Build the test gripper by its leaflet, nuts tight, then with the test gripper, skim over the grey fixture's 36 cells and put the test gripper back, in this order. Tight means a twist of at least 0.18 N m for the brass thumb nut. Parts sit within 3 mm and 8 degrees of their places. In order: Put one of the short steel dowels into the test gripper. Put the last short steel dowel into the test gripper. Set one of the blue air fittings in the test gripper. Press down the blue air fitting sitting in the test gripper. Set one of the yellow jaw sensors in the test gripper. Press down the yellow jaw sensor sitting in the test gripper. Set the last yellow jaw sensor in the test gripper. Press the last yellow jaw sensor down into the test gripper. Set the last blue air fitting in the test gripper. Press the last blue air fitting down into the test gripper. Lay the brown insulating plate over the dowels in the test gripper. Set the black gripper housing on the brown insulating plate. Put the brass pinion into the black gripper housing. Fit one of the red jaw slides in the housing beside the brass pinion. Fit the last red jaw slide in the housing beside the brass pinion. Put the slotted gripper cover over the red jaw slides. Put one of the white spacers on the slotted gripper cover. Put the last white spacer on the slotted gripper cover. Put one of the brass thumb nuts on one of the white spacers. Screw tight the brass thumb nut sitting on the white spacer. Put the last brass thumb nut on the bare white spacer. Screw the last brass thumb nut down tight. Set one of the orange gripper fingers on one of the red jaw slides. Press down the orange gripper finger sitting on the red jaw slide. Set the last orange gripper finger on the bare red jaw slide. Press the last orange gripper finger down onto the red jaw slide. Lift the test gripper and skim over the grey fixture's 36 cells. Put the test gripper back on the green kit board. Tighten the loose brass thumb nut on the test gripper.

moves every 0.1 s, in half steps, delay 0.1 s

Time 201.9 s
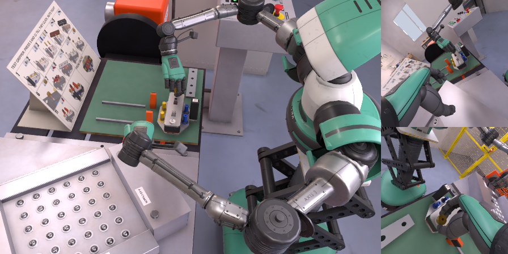C547 R505716497501600501515501401020t514526624i524561626m506560626r490540566l478539559e576657554 L485694410499598520502520402067t515494625i524412626m506412625r490460566l479461559e553659333

R499498504499610501500i499494498r500500497l501501497
R500498503499598501500t502514497r500500497
R500498500499592501500i499493498m500490496r500500497l501500498
R500500500500590503500r500500497l500500498
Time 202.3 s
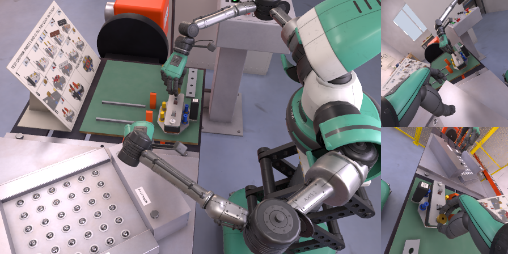C547 R505716498502600500441502420018t515528624i524562625m506560626r490540562l479540556e590657560 L485694410499598520502520402067t515494625i524412626m506412625r490460566l479461559e553659333

R500500500500586503500
R500500500501586501500m499491496r500500497l500500498
R503500500500590500500
R503500500500594500500r500501498l500501498
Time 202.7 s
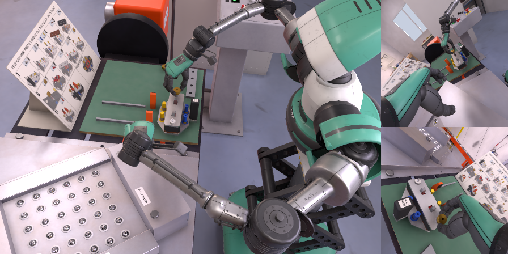C547 R505716498502600500404502471018t515527625i524561625m506560626r490540559l479540554e591657561 L485694410499598520502520402067t515494625i524412626m506412625r490460566l479461559e553659333

R503500500501602501500
R503500500501610501500t501512497i499495498m500492497
R501500499501598501500t501505499i500498499m500497499
R501498499503576500500t500499500i500501500m500501500r500499501l500499501e429488460
